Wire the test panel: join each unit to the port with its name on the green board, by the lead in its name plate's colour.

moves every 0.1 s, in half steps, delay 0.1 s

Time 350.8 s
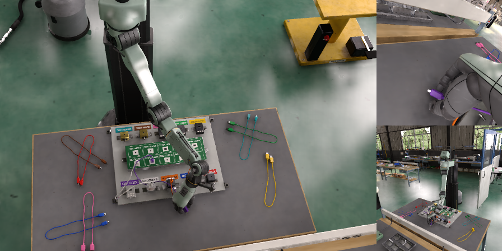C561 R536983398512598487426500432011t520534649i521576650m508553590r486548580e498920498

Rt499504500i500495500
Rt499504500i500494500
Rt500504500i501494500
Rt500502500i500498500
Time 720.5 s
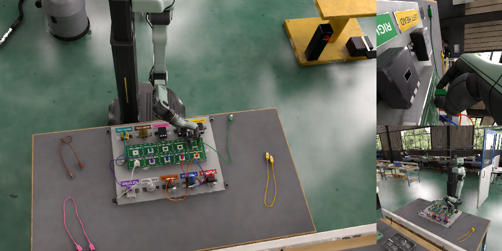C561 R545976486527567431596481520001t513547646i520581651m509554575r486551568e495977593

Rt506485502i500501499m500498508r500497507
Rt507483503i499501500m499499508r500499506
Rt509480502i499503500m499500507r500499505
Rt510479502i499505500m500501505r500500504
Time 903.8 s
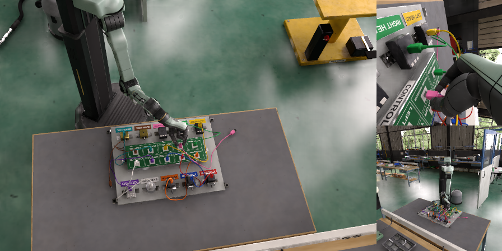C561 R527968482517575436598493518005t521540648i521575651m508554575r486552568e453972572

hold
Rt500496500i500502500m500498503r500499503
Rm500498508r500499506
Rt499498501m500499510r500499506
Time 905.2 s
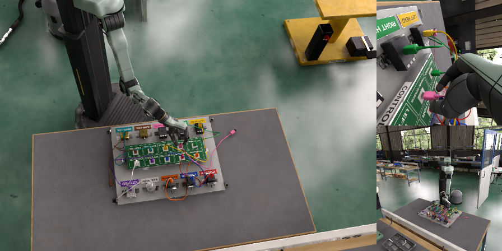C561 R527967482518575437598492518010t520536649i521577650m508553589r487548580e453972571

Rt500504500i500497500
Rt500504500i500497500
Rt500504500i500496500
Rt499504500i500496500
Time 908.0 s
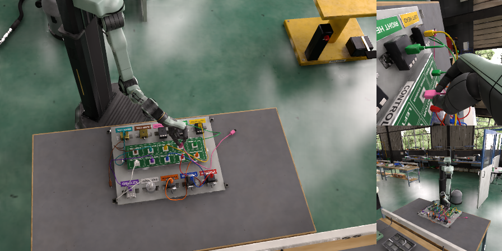C561 R526968483520574436598490518000t518548647i521573650m508553585r487549576e452973573

R498506496
R498506496
Rt502502500i501493499
R496512495i501494499
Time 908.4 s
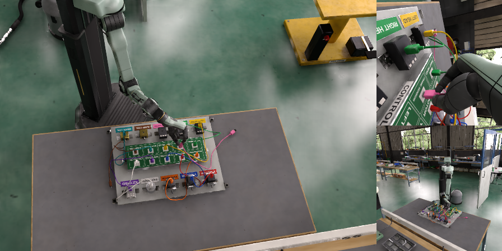C561 R526968483519575437598491518000t519547647i521572649m508553585r487549576e452972572

R497516493
R495520492
R495524492
R495528492
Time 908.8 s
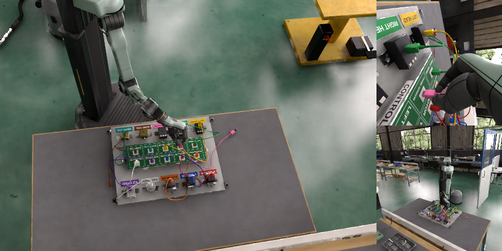C561 R526968482519575436598490518000t519547648i521573650m508553585r487549576e452972572

R495532492i501493498
hold
hold
hold
R496532495
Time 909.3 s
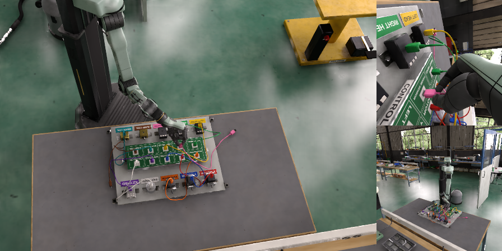C561 R526968482520574436598489519000t519548647i521574650m508553585r487549576e452973572

R497534493
R495534492
hold
R495528492t501502499
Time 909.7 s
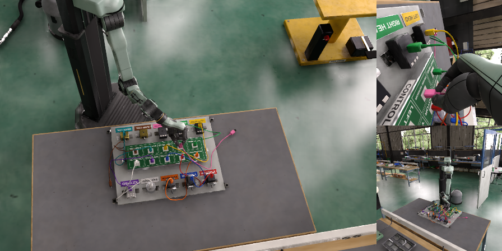C561 R526969482520574436598489519000t519548648i521574650m508553585r487549576e451973573

Rt501503499i501491498
Rt501502499
Ri501492499
R497526493t501501500
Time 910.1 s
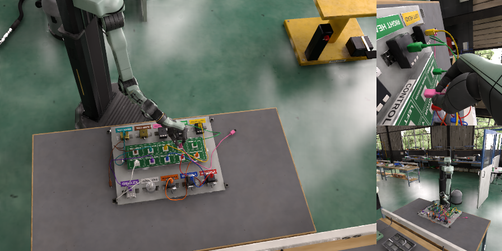C561 R526969482520574436598489519000t519548647i521574650m508553585r487549576e451973573

R497514493t501497500i501496499m500499501r500500501
R495506492t500490501i500502499m500500502r500499503
R497504493t500485502i499507500m500500503r500499504
Rt500487501i499507500
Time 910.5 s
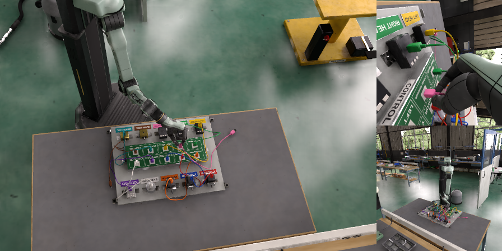C561 R525969482519575437598490519000t520544648i521574650m508552587r487549577e452973572

Ri499506500m500500502
hold
Ri500502500
R501500498
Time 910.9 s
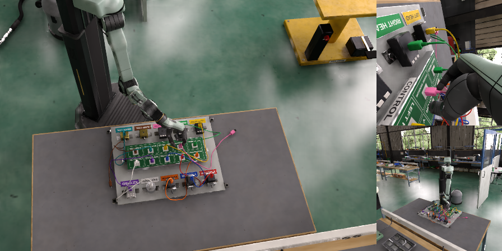C561 R525969481518575437598491518016t520532648i520582650m508553589r487548580e452972572

R500498500t500501500
R497494508t500503500i500498500
R496488517t501511498i501490498m500500498r500501498
R497476527t500499500i500498500m500499500r500501500
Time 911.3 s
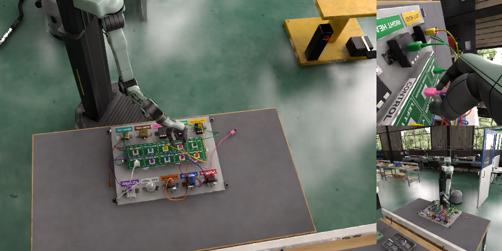C561 R525968482518575437598492518014t520534648i520582650m508553589r487548580e452972572

R499462535501502498500m500500501
R507444533507508497500t499494501r500499501
R523428527514514497500
R547418519521520497500
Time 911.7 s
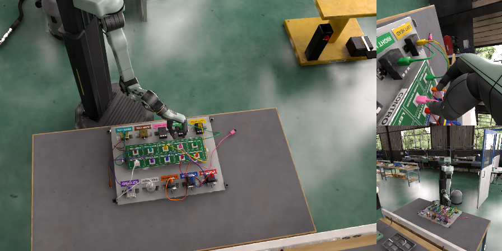C561 R525958489517577439598489514015t520532648i520580650m508553590r487548580e453972572

R570420517528526494500
R591432518529530492500
R601448520529530492500
R609466523530530491500
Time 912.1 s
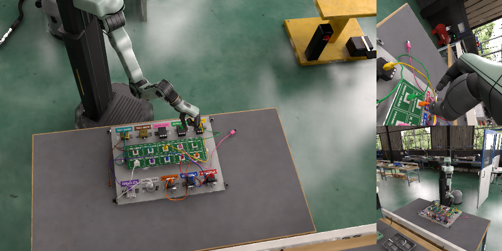C561 R542942494509588453598485491015t519532649i520580650m508553590r487548580e469962563

R613482524530530491500
R613500524529530492500
R612514523529530492500
R609532523530530491500
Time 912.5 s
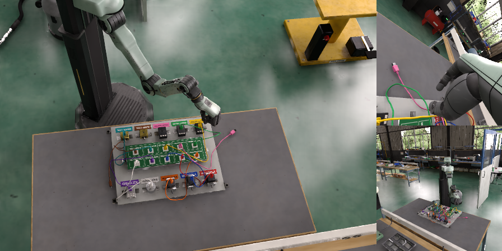C561 R567940500505596473592485464015t519532649i520580650m508553590r487548580e487950561

R603548522528530490500
R589568517528530490500
R575584513528530490500
R557594508527530491500
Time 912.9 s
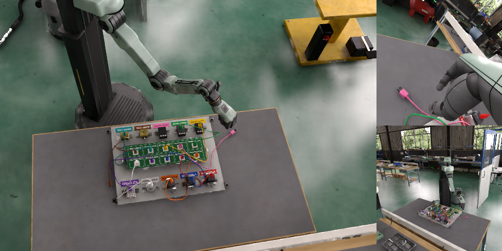C561 R586949505506600492582490443015t519532649i520580650m508553590r487548580e497943564

R538594503524528492500
R521578501517520492500
R507554500512512493500
R501528498505506496500
